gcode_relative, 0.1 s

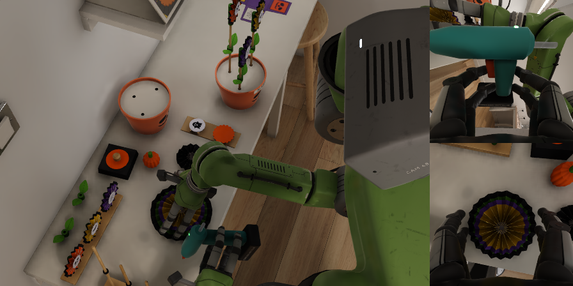R 407 -184 41, 39 2 -92, 4 -100 0, 126, tips 18 -71 147, 18 72 147, -18 73 147, -18 -73 147. L 265 -70 152, -5 -99 -16, -28 -13 95, 40, tips 19 27 146, 18 -29 146, -18 -17 146, -18 27 147. Base. Camera 187 379 1301, 11 -51 -85, -98 -20 -1

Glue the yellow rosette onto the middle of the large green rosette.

T1 G91 G1 X0.2 Y-3.9 Z8.8 A-0.5 B-0.1 C2.0 S106.5
T1 M100 (thumb) 0.0 1.2 0.7
T1 M100 (index) 0.0 -1.9 0.3
T1 M100 (middle) 0.0 -2.0 0.3
T1 M100 (ring) 0.0 1.0 0.3
T2 G91 G1 X0.0 Y0.0 Z0.0 A0.0 B0.0 C0.0 S24.9
